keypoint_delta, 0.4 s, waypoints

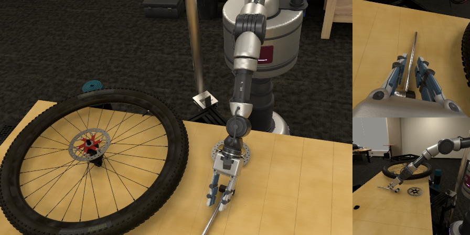R -3 1034 622, -36 69 -63, -87 0 49, 30. Camera 1080, -10 70 70, 99 14 0

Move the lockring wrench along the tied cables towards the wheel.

R510423527535502481465501521
